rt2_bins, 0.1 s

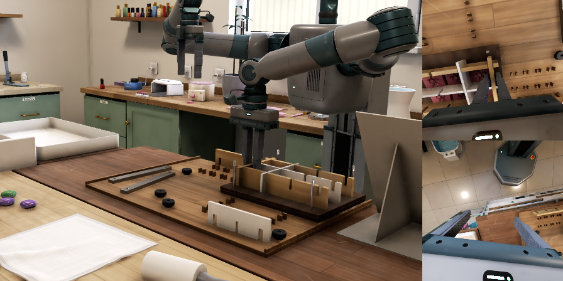R 468 -232 273, 0 0 -100, 0 100 0, 128. L 532 307 65, -1 0 -100, 33 -94 0, 20. Base. Camera 1249 1432 425, -46 -87 -21, -89 46 3

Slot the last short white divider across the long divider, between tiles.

0 128 128 128 128 128 128 0 128 129 131 128 128 128 215 128 128 128
